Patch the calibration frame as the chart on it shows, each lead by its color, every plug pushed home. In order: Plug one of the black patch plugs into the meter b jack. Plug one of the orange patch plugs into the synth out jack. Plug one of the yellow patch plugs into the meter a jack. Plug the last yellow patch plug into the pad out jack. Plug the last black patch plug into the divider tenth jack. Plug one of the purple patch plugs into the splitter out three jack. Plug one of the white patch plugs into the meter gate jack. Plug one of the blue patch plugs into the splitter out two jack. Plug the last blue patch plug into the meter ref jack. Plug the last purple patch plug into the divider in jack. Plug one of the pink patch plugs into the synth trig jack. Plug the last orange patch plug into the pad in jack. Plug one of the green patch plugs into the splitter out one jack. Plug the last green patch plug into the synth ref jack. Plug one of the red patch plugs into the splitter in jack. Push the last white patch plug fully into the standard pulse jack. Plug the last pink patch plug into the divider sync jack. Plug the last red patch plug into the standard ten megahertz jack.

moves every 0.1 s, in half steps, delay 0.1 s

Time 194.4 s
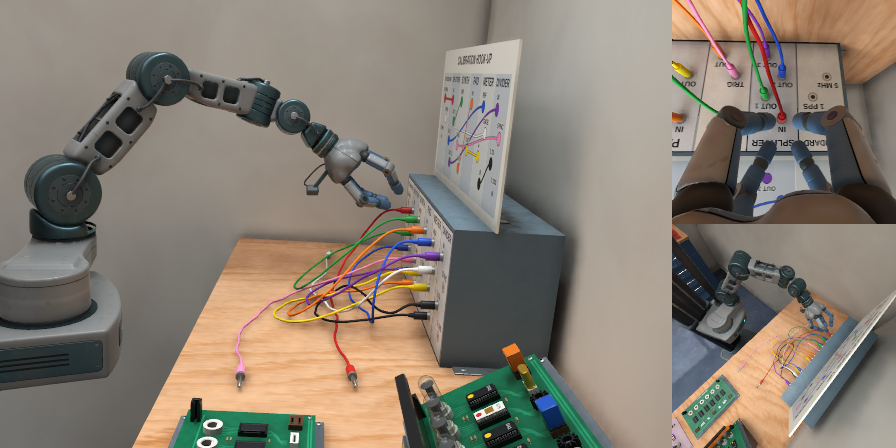C513 R531563590582557504537442572035t500473658i528500658m500527657r472500657e419510555

R391484529500502508500e423484498
R393496543499500510500
R413516553499484510500r501500500
R437532554499468510500
R463538545498458508500
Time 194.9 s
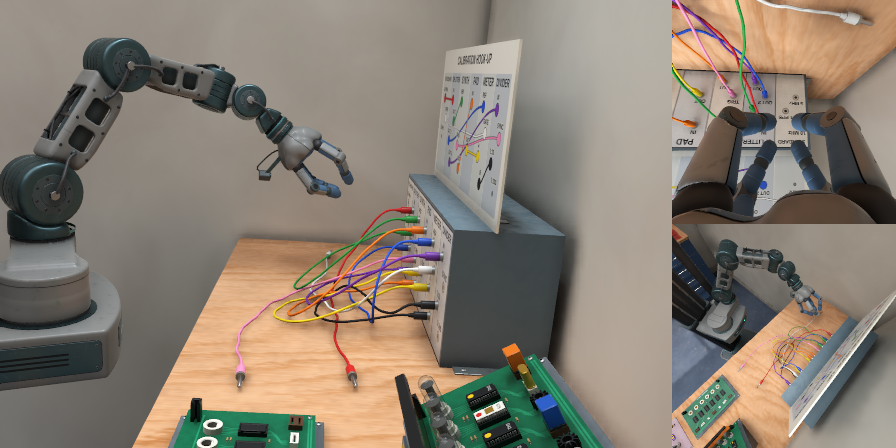C513 R505562600577563510536445575033t500474658i527500657m500526657r473500658e401505553

R477538541498452506500
R489538534499450504500
R496534528499450502500
R501536525499448502500
R503536526502448501500
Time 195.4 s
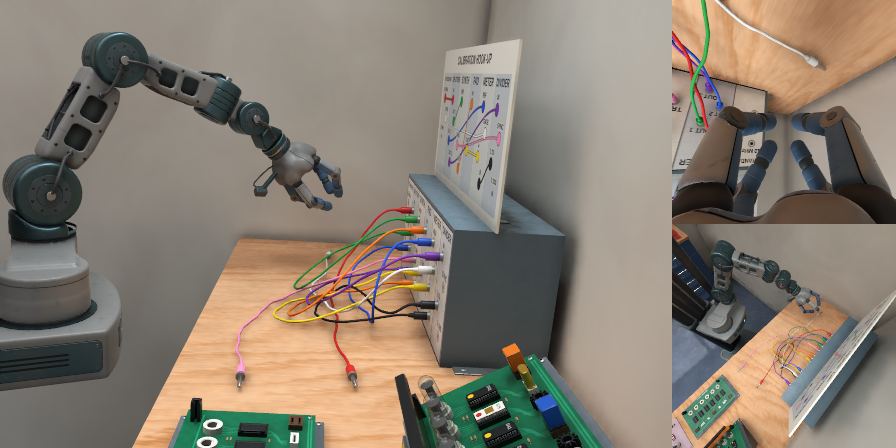C513 R500572610564566539503447585033t500474658i527500657m500526657r474500658e401503548

R505536525502450501500
R507538525500450500500e564526495
R509538524500448500500
R508542523502448501500
R514546521502450501500
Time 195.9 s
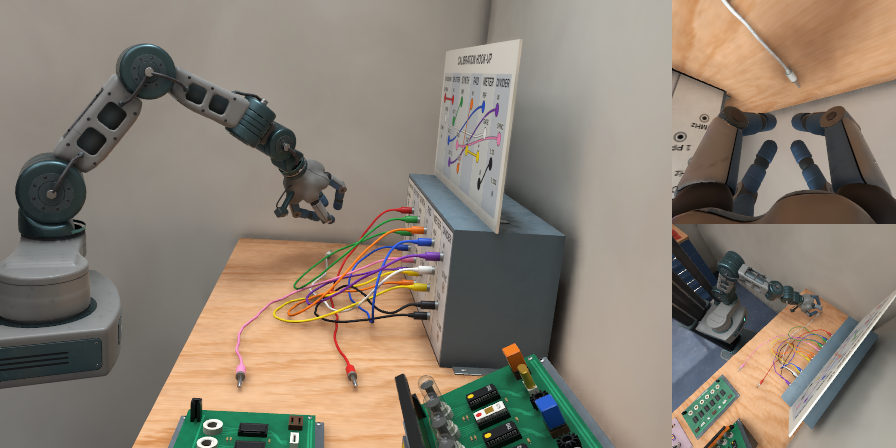C513 R500581618541566563466447578033t500474658i527500657m500526657r474500658e416507546

R514548523501452502500
R513550521500456500500
R513554519500462500500
R510554516502476501500
R506548508502490501500
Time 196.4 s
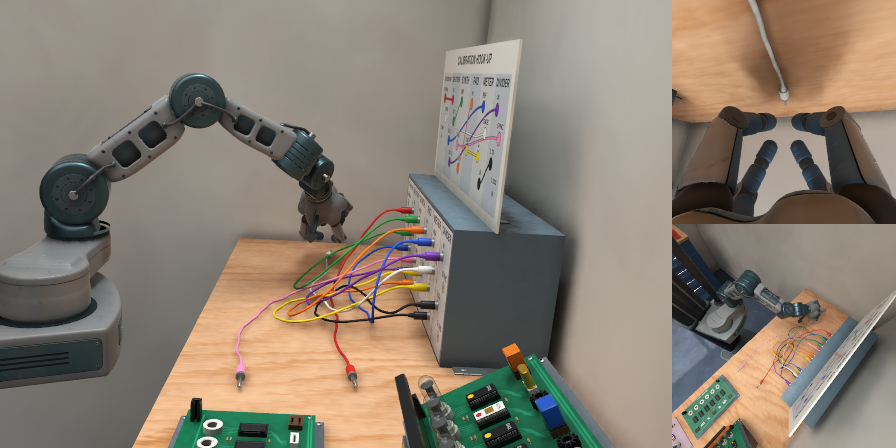C513 R503595624515566573440447560033t500474658i527500657m500526657r474500658e439518546

R501528504
hold
R502500499
hold
hold
R500518506500498500500
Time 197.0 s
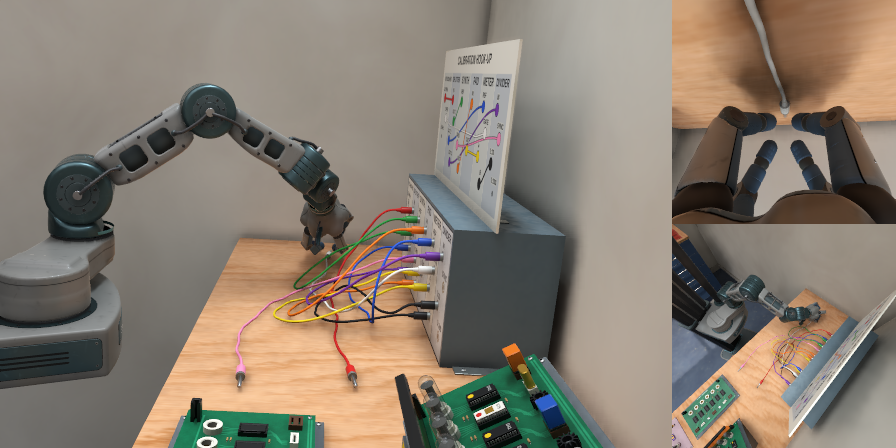C513 R503600624513566574438447558033t500474658i527500657m500526657r474500658e443522547

R503534511500496500500
R502538513
R501528511
R498514506
hold
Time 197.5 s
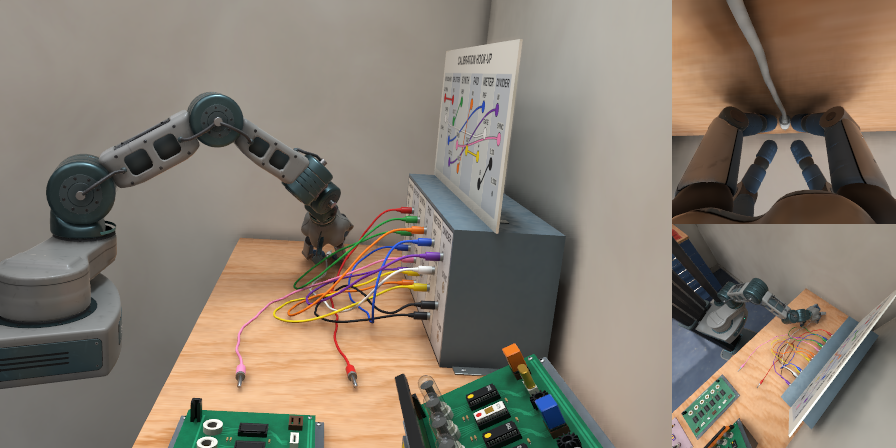C513 R503606627512565575437447557032t500475657i525500657m500526657r474500658e446526549

R499508502
Rt500498501
Rt500497501i503500501
Rt500503501i497500501m500495500r505500500
hold
Rt500504501i497500501m500495500r505500500
Rt500499500i502500501m500495500r505500500
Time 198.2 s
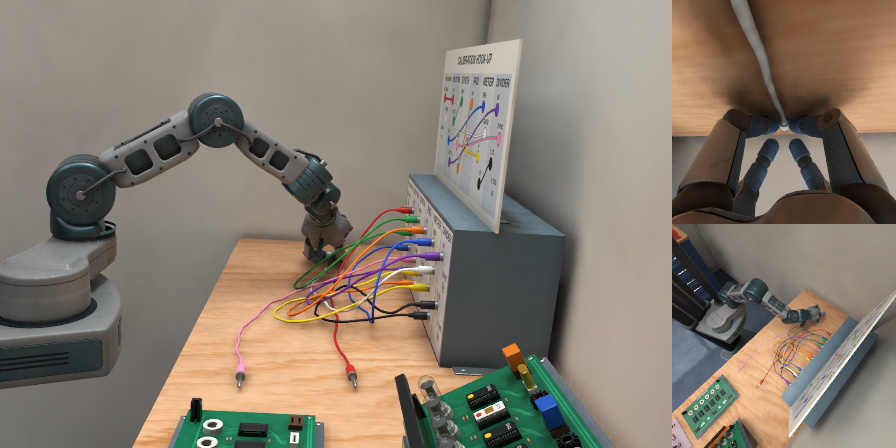C513 R503606627512566575437447557024t500479657i521500657m500522657r478500658e447527549

Rt500505497i492500496m500491496r509500496
Rt500512494i482500491m500483490r518500490
Rt500517491i475500485m500477485r523500485
Rt500513494i480500490m500487492r514500492
Rt500507497i489500495m500498499r502500499
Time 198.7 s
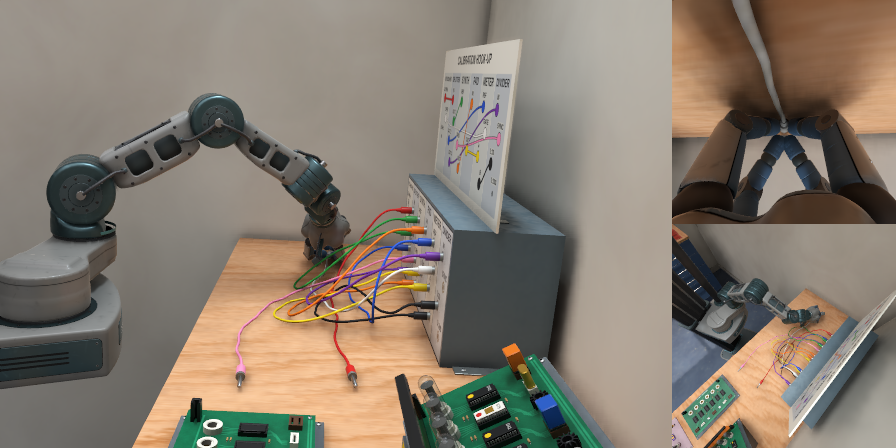C513 R503607627512566574437447557009t500482656i518500656m500510652r491500652e447527549

Rt500504499i492500497m500501501r499500501
Rt500505498i492500496
Rt500506497i490500495m500498499r502500499
Rt500508496i487500493m500495497r505500497
Ri488500494
R500496500t500506497i490500495m500498499r502500499
R500492500
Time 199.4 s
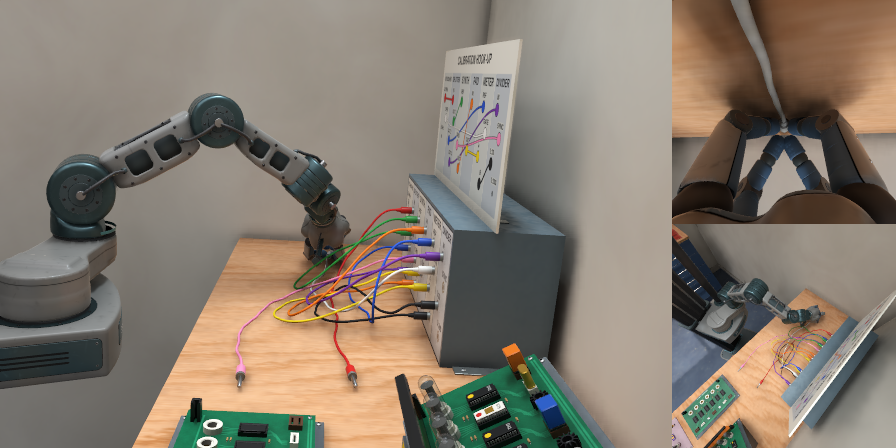C513 R503607627512566574437447557010t500481656i519500656m500511652r489500653e447527549

R500482500r502500499
R498472499
R482462499
R462454495
R451438489500508500500
